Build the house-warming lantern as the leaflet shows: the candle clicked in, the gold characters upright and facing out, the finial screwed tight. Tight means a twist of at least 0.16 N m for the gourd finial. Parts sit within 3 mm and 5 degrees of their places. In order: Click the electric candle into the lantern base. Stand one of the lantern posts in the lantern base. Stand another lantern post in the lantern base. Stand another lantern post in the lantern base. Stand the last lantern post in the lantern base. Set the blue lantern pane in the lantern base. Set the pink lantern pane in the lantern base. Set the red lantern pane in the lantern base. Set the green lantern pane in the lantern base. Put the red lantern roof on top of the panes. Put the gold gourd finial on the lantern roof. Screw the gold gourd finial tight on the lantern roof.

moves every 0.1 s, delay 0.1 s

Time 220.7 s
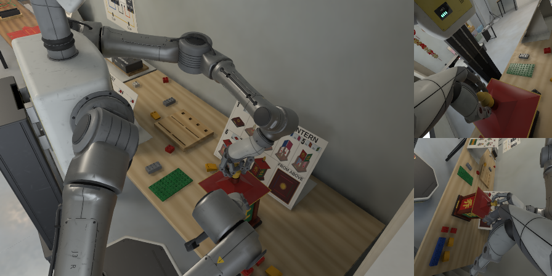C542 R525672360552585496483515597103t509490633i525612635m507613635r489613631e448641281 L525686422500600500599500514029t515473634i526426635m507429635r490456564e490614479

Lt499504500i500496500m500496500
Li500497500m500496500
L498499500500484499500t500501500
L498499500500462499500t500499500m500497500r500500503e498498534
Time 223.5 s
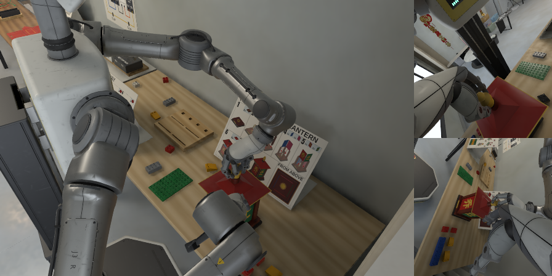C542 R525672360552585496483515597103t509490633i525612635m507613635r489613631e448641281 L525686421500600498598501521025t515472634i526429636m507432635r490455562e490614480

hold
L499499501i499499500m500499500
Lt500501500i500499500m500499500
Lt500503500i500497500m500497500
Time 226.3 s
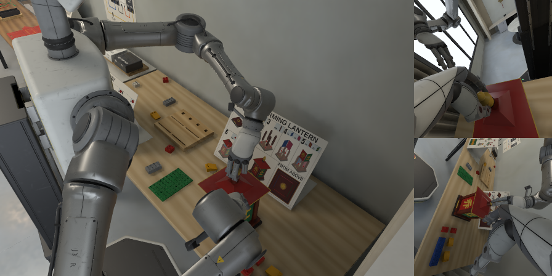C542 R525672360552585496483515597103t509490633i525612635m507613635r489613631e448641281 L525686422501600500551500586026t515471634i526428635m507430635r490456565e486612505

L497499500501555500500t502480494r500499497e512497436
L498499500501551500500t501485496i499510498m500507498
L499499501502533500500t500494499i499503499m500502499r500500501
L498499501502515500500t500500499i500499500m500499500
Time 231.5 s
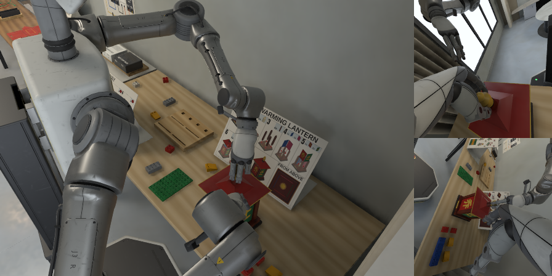C542 R525672360552585496483515597103t509490633i525612635m507613635r489613631e448641281 L525687422500600502499498600030t515473634i526427635m507426635r490457571e484592509

L496498500498489500500t500501500i499500500m500504501
Lm500504501
Lm500502500
Lt501492498i500505499r500499499
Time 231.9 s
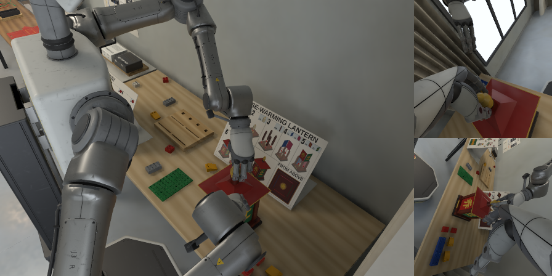C542 R525672360552585496483515597103t509490633i525612635m507613635r489613631e448641281 L525687422499600501483499598030t514475634i525427636m507430636r490457571e484586507

L498499501500502499500t501487498i500507499m500504498r500500497
L499499500500513499500t501488498i500507499
L499499500500528500500t501487497i499507498m499506497r500500497
L499499502500538501500t501485496i499509498m499507497r500500497e503558499
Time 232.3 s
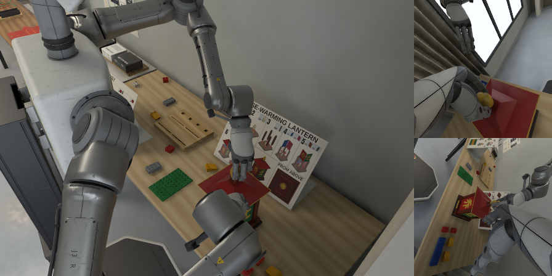C542 R525672360552585496483515597103t509490633i525612635m507613635r489613631e448641281 L525687422501600501495499600027t515473634i526429636m507430636r490457569e483598511

L499499501500546501500t501483495i498510497m499508496r500500497
L498499499500551500500t501481495i498511497m500509496r500500497e512533461
L498499498500554501500t502479494i498512496m500510496r500500497
L498499499501555501500t501479494r500499497e513512440
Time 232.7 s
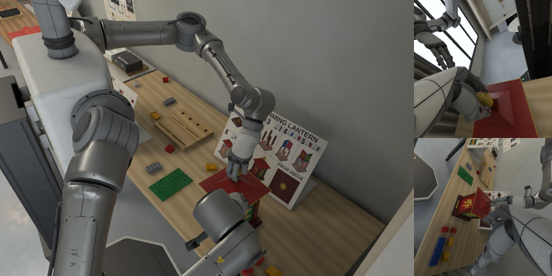C542 R525672360552585496483515597103t509490633i525612635m507613635r489613631e447641281 L525687422501600500559500581026t515472634i525429636m506430635r490457565e487613499

L498499500501554501500t501479494r500499497
L498498500501551500500t501484496i499509498m500507497e507501442
L498498500501534500500t500495499i500503499m500502499r500501501
L498498500502515500500t500501500i500499500m500499500r500501502
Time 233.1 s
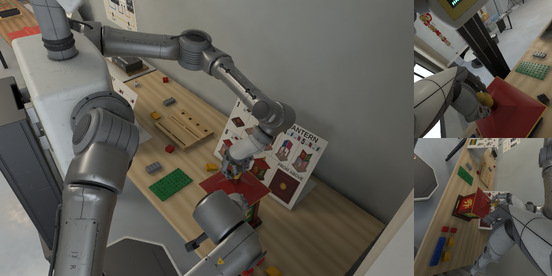C542 R525672360552585496483515597103t509490633i525612635m507613635r489613631e448641281 L525687422500600499598500520026t515472634i526429635m507430635r490456562e490614480

hold
Lt500501500i499499500
Lm500499500
Lt500503500i500497500m500497500
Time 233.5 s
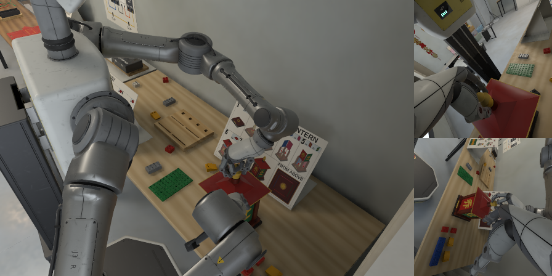C542 R525672360552585496483515597103t509490633i525612635m507613635r489613631e448641281 L525687422500600500599500514030t515474634i526427636m507429635r490457564e490614478

Lt499504500i500496500m500496500
Lt500503500m500496500
Lt500501500r500500501
L498500501499492500500t500499500m500498500r500500504
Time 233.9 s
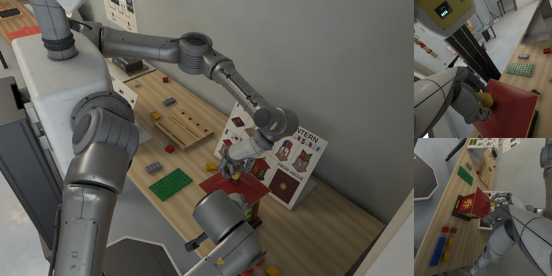C542 R525672360552585496483515597103t509490633i525612635m507613635r489613631e448641281 L525687422500600501599500514037t514477634i525423636m507424635r490457564e490614478

L498500501500471499500r500500505e499500525
L498499501500453499500m500499500r500500505
L498498502499446500500r500500504e491496556
L498499502498445500500
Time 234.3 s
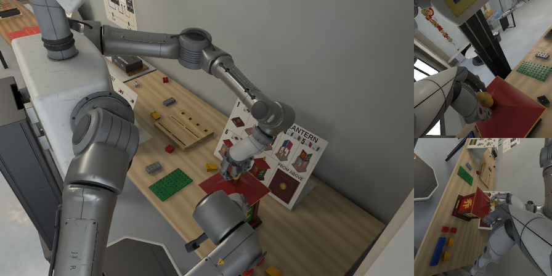C542 R525672360552585496483515597103t509490633i525612635m507613635r489613631e448641281 L525687421501600502582499557037t514476634i525423636m507423635r490457569e488613494

L498499501499444500500e487482551
L498498500499447499500t500497500i500503500m500503500
L498498500499454499500t501495500i500506500m500505500e492463525
L498499500498461499500e496453507
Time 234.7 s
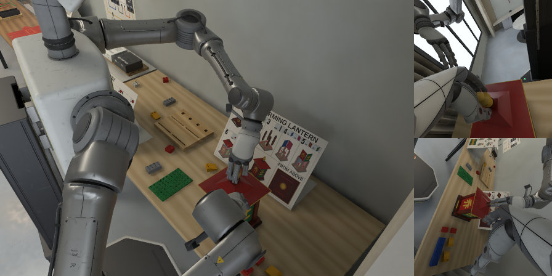C542 R525672360552585496483515597103t509490633i525612635m507613635r489613631e447641281 L525687422500600502519498598035t514475634i525424636m507424635r490457571e484601510

L498499500498469499500t501496500i500506500m500505500
L497498500498482499500t500501500i500501500m500505500
Lm500505500
Lt501494499i500504499m500501499
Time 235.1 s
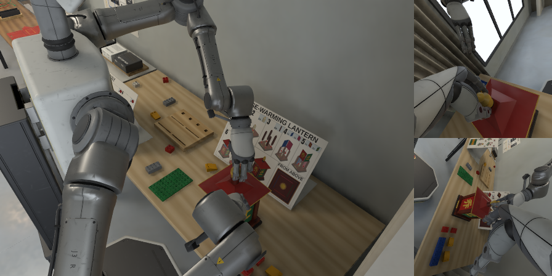C542 R525672360552585496483515597103t509490633i525612635m507613635r489613631e448641281 L525687422500600501483499599029t515474635i526428636m507429636r490457571e484586507

Lt502483496i499508498m500503498r500499498
L498499501500501500500t502481496i499509498m500505498r500500497
L498499500500506500500t501483496i499509498m500506498r500500497
L499500500500521500500t501484496i499510497m500507497r500500497e499552516
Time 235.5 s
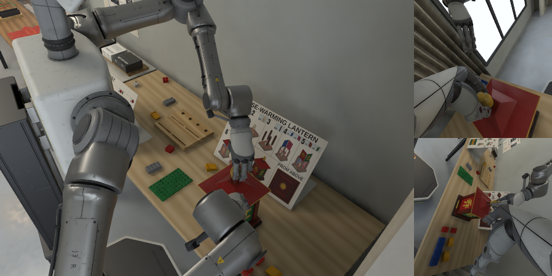C542 R525672360552585496483515597103t509490633i525612635m507613635r489613631e448641281 L525687422500600500484500599027t515472634i526429636m507429635r490456569e484589509

L499500501501535500500t501484496r500500497
L498499501500544501500t501482495i498511497r500500497
L498499500500550501500t502480494i498511497m499508497r500500497
L498499499500554501500t502478494i498512497m499509497r500499497e513525452
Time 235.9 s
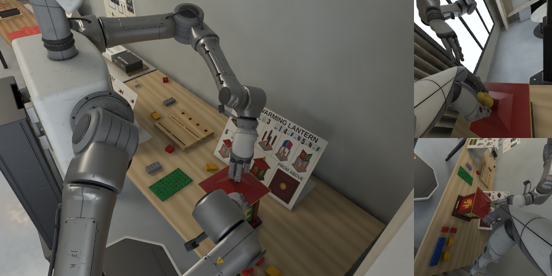C542 R525672360552585496483515597103t509490633i525612635m507613635r489613631e448641281 L525687422501600501526499597026t515472634i526429636m507430635r490456566e484607510

L498499499500555501500t502479494i498513496r500499497e514510442
L498499499501555500500t502479494r500499497e513499436
L498499500501554500500t502480494
L498499500502541500500t501490498i499506499m500504499r499500500
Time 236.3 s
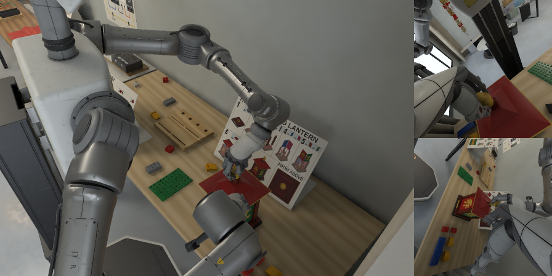C542 R525672360552585496483515597103t509490633i525612635m507613635r489613631e448641281 L525687422500600499586500550026t515471634i526429636m506430635r490455562e489613490

L498499500502521500500t500499500i500499500m500499500r500500502
Lt500501500
L498499502501502500500i500499500m500499500
Lt500501500
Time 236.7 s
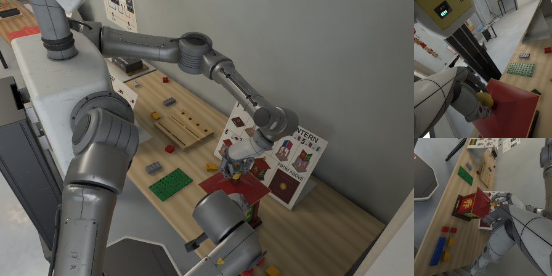C542 R525672360552585496483515597103t509490633i525612635m507613635r489613631e448641281 L525687422500600500599500515029t515473634i526427636m506428635r489455563e490614478

Lt500501500i500499500m500498500
Lt499505500i500494500m500494500r500501501
Li500495500m500493500r500501504
Lt500502500m500496500r500501506
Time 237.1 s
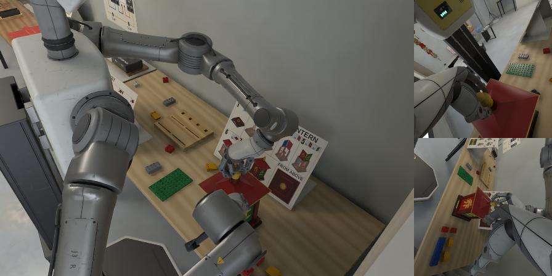C542 R525672360552585496483515597103t509490633i525612635m507613635r489613631e448641281 L525687422500600500599500514035t514476634i526424636m506425635r490456564e490614478

L499499500500497499500i499500500r500501506
L499499500500480499500r500500504e499498516
L498499500500459500500
L498499502499447500500m501500500r500500501e494496552
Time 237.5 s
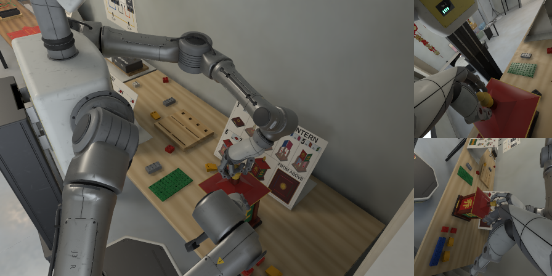C542 R525672360552585496483515597103t509490633i525612635m507613635r489613631e448641281 L525687421501600501597499525038t514477634i526422636m506422635r490457570e490613481

L498499503499444500500
L498498502499444499500e488484553
L498498500498445499500t500498500i500503500m500502500e488473545
L498498499498451499500t501495500i500507500m500505500
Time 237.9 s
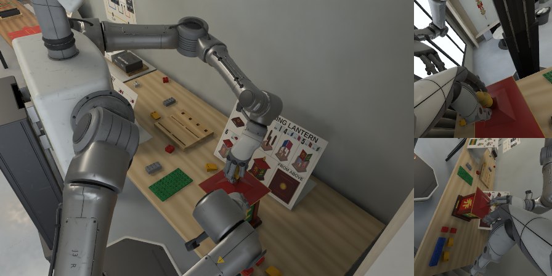C542 R525672360552585496483515597103t509490633i525612635m507613635r489613631e448641281 L525687422500600502542498591038t514477634i525423636m507422635r490457571e485605507

L498499500498457499500t501495500m500505500
L498498500498464499500t501495500i500507499m500505500e499438488
L497498500498478500500t500501500i500502499m500505500
L497498501499491500500m500505500
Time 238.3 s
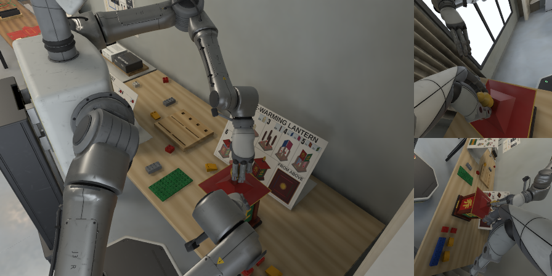C542 R525672360552585496483515597103t509490633i525612635m507613635r489613631e448641281 L525687422500600501486499599029t515474635i526428636m507428635r490457571e484584505

Lm500506500
Lt501493499i500503500m500501499
L498500501499501500500t502484497i499506499m499504498r500499498
L498500500500505500500t502478494i499510497m499507496r500500497
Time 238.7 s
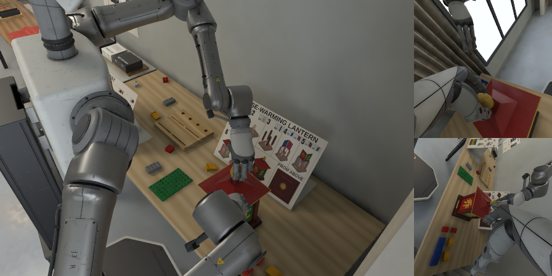C542 R525672360552585496483515597103t509490633i525612635m507613635r489613631e448641281 L525687422500600500482499598028t514474634i526429636m507430636r490457571e484583505

L499500500501518499500t502480495m499509496r500500497
L499499501500532500500t502481495i498511497m500510496r500500497
L498499502499541501500t502479494i498512497r500500497e503558498
L498499500499544501500t502478494r500500497
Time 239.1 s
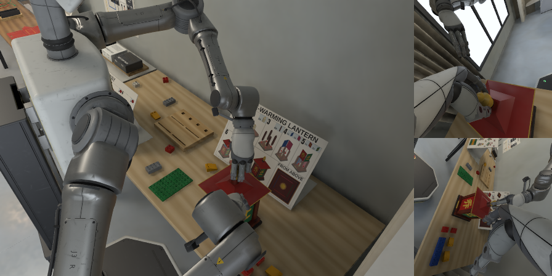C542 R525672360552585496483515597103t509490633i525612635m507613635r489613631e448641281 L525687422500600500514499599026t515472634i526429635m507431635r490456567e484604510

L498499498500544500500t502478494r500500497
L498499499501544500500t501478494i498513496m499510496r500499497e512518456
L499499500501544500500t501478494r500499497
L498499500501543500500t501483495i498510497m500508497
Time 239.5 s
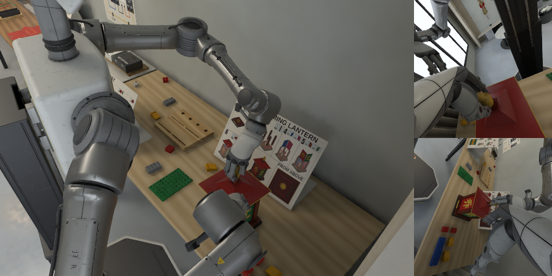C542 R525672360552585496483515597103t509490633i525612635m507613635r489613631e448641281 L525687422500600500564500577026t515472634i526429636m507430635r490456564e487612500

L498499500501529500500t500493499i500504499m501503499r500501500e506502464
L499499500501513500500t500501500i500499500m501500500r500501502
L499499501501504500500m500499500
Li500499500m500499500
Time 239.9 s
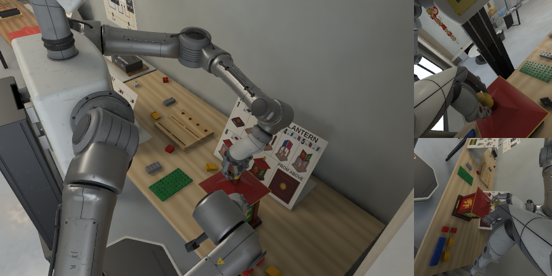C542 R525672360552585496483515597103t509490633i525612635m507613635r489613631e448641281 L525687422500600500590500543028t515473634i526429636m507430635r490456563e489614487

Lt500501500i500499500m500499500
Lt500502500i500498500m500497500
Lt499505500i500494500m500493500r500500502
Lt499503500m500493500r500500504
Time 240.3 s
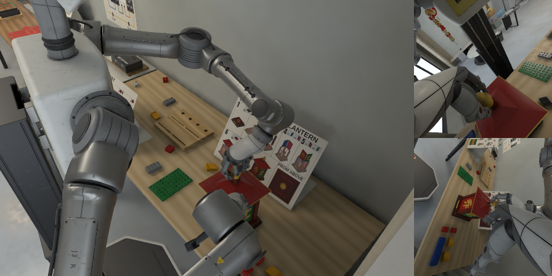C542 R525672360552585496483515597103t509490633i525612635m507613635r489613631e448641281 L525687422500600500591500542031t514474634i526427636m507428635r490456564e489614486

L498499501500486500500t500501500i500497500m500496500r500500505
L498499501500466500500r500500505e495497533
L498499501500453499500m500501500
L498499502499450499500t500498500i500502500r500500502e490486546
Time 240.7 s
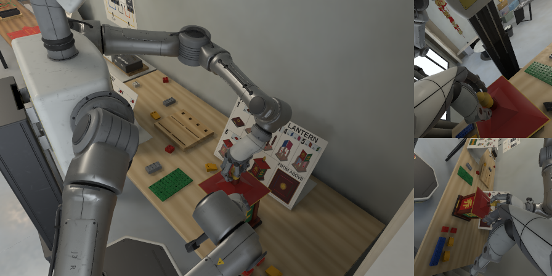C542 R525672360552585496483515597103t509490633i525612635m507613635r489613631e448641281 L525687422500600501573499568039t514477634i526422636m507421636r490457570e487612498

L498498501499450499500t501495500i500505500m500504500
L498498500499451499500t501495500i500506500m500505500e491465530
L497498499498465500500t501495500i500506500m500505500
L497498499497484500500t501496500i499507500m500506500
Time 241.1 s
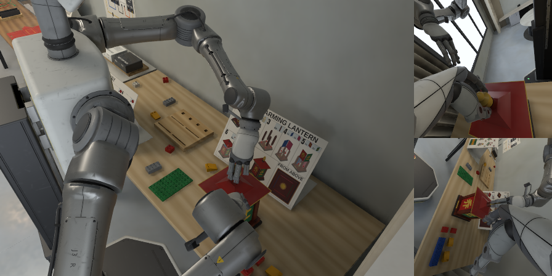C542 R525672360552585496483515597103t509490633i525612635m507613635r489613631e447641281 L525687422500600502513498599030t515473634i526427636m507426636r490457571e484599510

Lt500500499i499501500m500505500
Lm500506499
Lt501486497i499508498m500505498
Lt503470491i498516495m499511495r500500497
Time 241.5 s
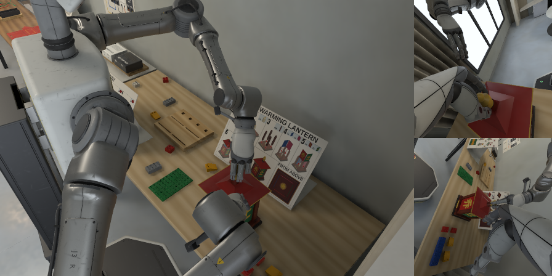C542 R525672360552585496483515597103t509490633i525612635m507613635r489613631e448641281 L525687422500600500505500600029t514475634i525428636m507430636r490457571e483599511

Lt504466489i498517494m499512494
L499499501500501500500t503468489i498517494m499513494r500500497
L499499501501504500500t503469489r500500497
L499499500500507500500t503468489i497518494r500500497
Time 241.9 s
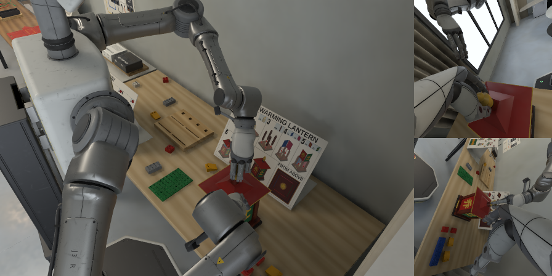C542 R525672360552585496483515597103t509490633i525612635m507613635r489613631e448641281 L525687422500600500507500600025t515472634i526430636m506430635r490457568e484600511

L498499500500507500500t503467488m500514494r500500497
L498499500500505500500t503467488r500500497
Lt504466488i497519494r500499497
Lt504465487r500499497
